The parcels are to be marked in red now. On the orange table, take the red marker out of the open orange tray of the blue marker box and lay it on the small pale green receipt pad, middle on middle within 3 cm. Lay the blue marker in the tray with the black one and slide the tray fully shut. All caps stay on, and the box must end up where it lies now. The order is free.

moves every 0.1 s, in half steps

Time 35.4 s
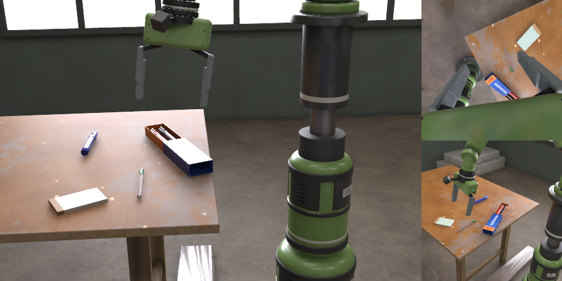C520 R481564472486598488401487507104

hold
R499504507503494500500
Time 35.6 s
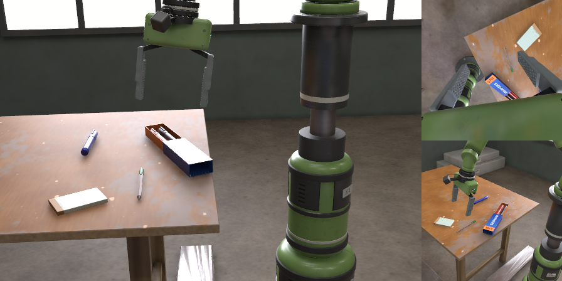C520 R481564472486598488401487507104

R497508519506484500492
R492518540508468499500
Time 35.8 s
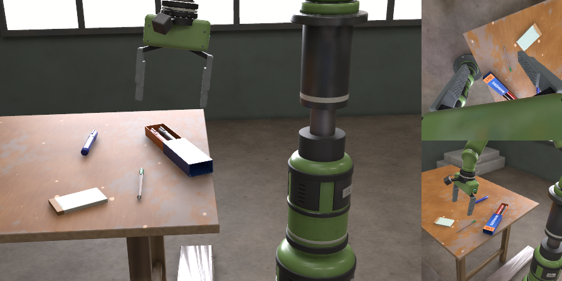C520 R481565474487599489401487500103

R489526562513454498473
R484536583517442496500
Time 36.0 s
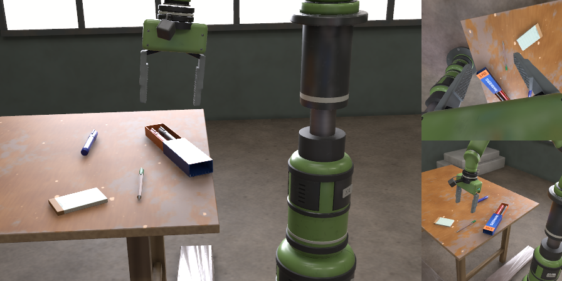C520 R480568481490599492402489482080

R483540596519434493474
R481544605518432492500
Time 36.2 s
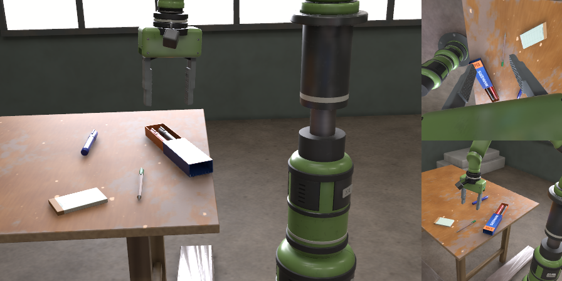C520 R478572491494600496409493460064

R480546609513432490476
R480548609510432488500
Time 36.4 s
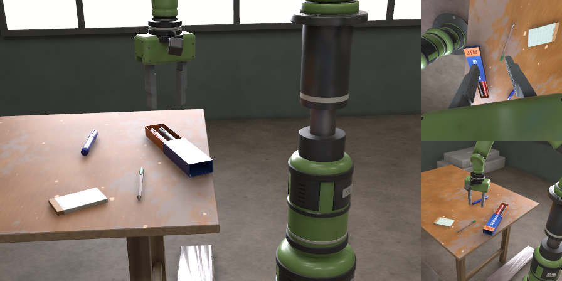C520 R476576501498600499420498441048

R479548611508432488482
R479548611505434488500
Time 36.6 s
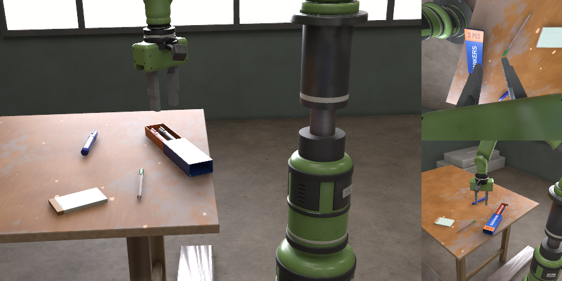C520 R474581512502600501435502424036

R479548611503434490500
R479548611501434490500
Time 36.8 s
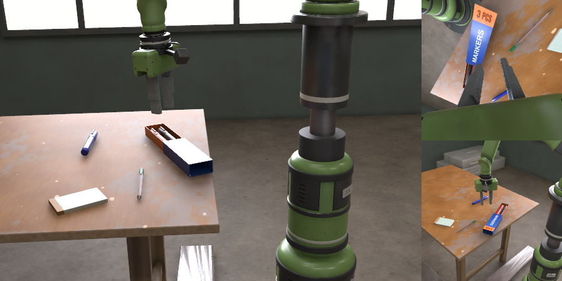C520 R472586523506600503453505412036

R477548610499434492500
R476548608497436492500
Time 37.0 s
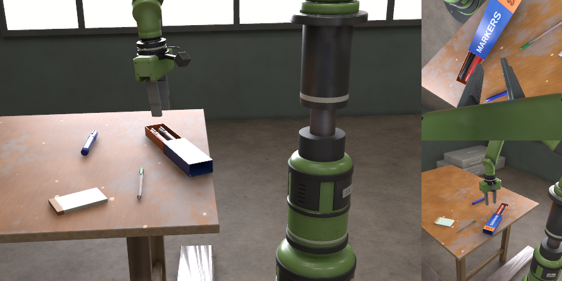C520 R470591534508600503473505404036

R476550608495436493500
R476550608494436495500
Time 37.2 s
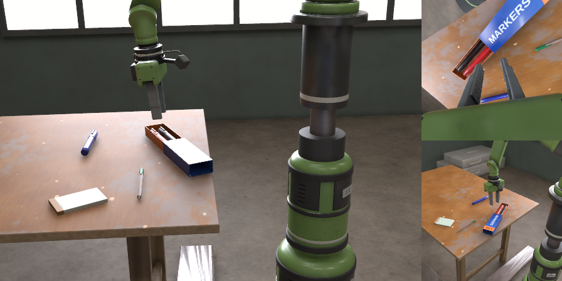C520 R468596544510599503494503400036

R477550607494434498500
R478546597494438500500
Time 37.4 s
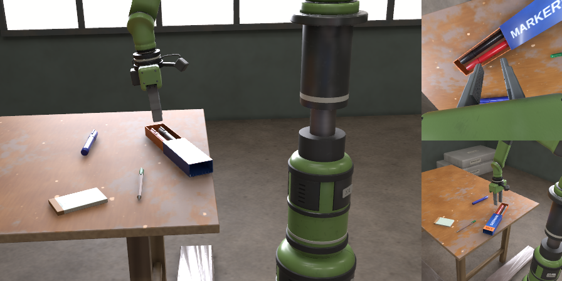C520 R466600554510599502516501401036

R478542587496442502500
R483534569496456502500
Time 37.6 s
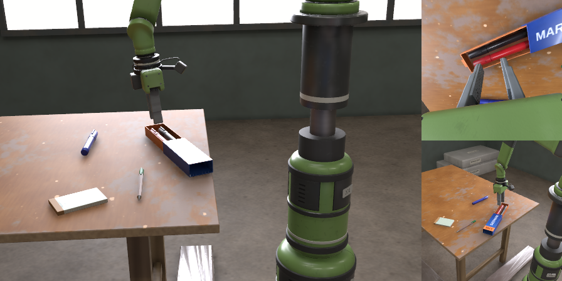C520 R464604563509600503534499406036

R488528551499472502500
R492520530
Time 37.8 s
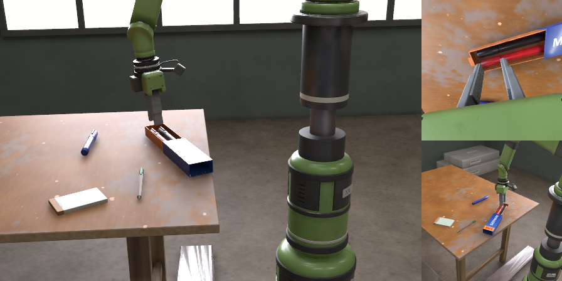C520 R463607567509600502541499409036

R494512516
R497506510
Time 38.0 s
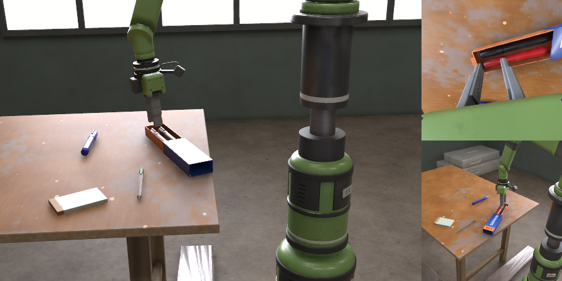C520 R462608568509600503541499409036

hold
hold
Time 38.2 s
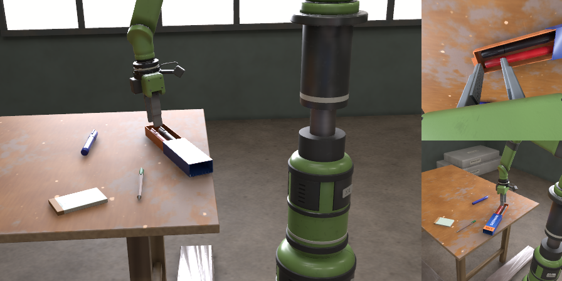C520 R462608569509600503541499409036

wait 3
R497504497
R493506496
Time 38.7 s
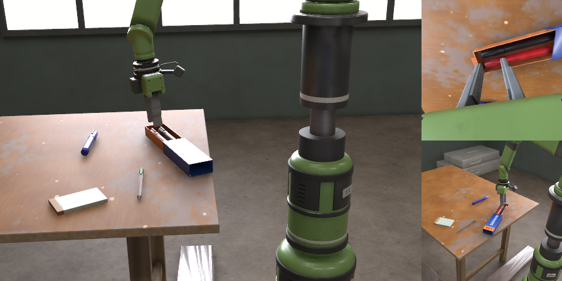C520 R462608569508600503541499409036

R491510495
R495510496
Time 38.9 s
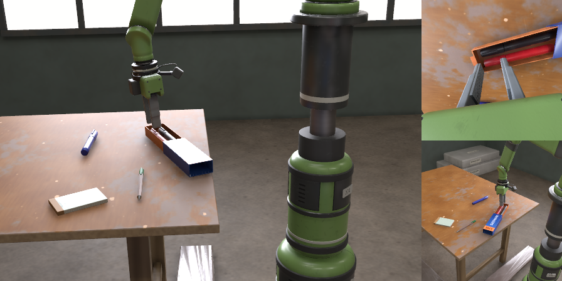C520 R461609568508600503541499409036

R500512500
R502512501
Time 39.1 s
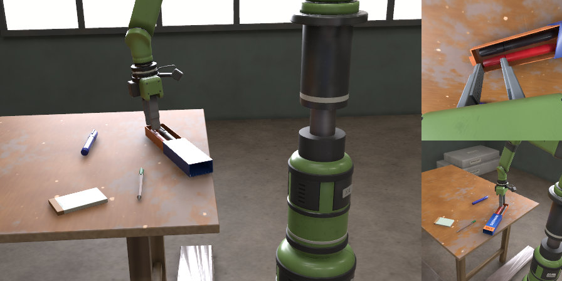C520 R461610568509600503541499409036

R502514501
R500514500
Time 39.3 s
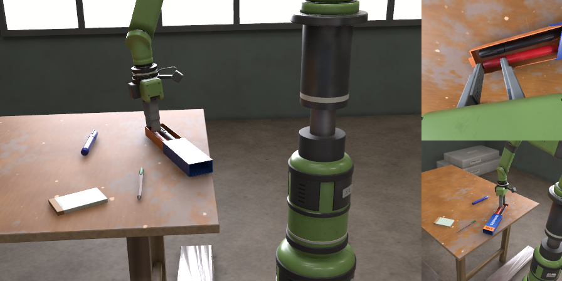C520 R461612568509600503541499409036

R500496500
hold
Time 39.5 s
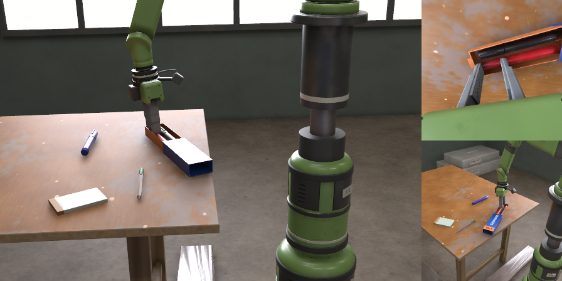C520 R461612568509600503541499409036

hold
hold
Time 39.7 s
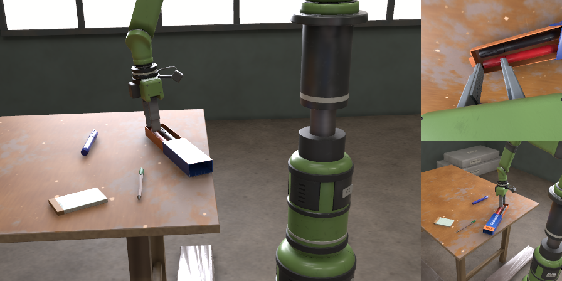C520 R461611568508600503541499409036

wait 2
R500498500
R500494497
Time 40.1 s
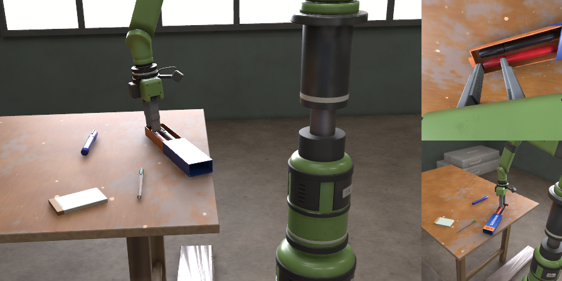C520 R461611568508600503541499409036

R500490497
R500496497
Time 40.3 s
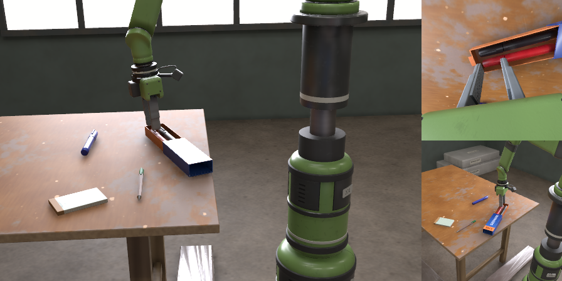C520 R461610568508600503541499409036

R500506500
R502512501
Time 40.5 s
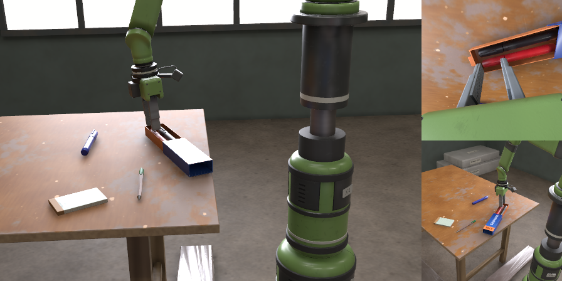C520 R461611568509600503541499409036

R502514501
R502514501
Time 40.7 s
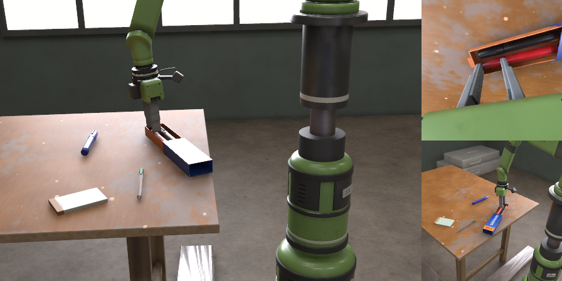C520 R461612568509600503541499409036

R500514500
R500512500
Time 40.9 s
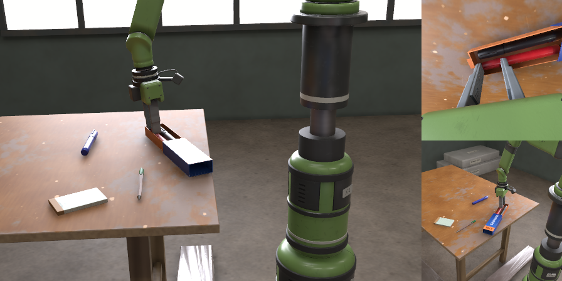C520 R461613568508600503541499409036

R500500500
hold
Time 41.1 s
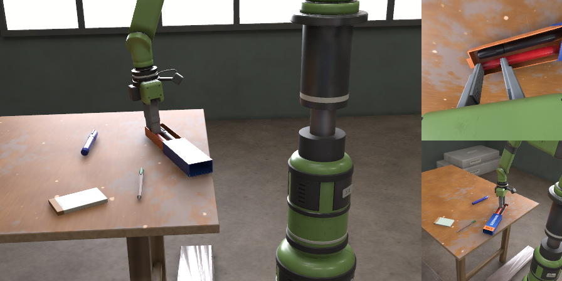C520 R461612568509600503541499409036

hold
hold
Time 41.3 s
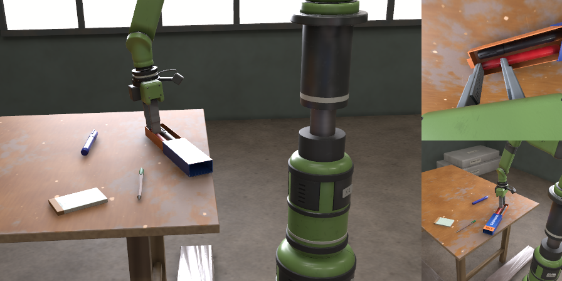C520 R461613568509600503541499409036

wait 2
R500502500500498500500
R500502500500498500493
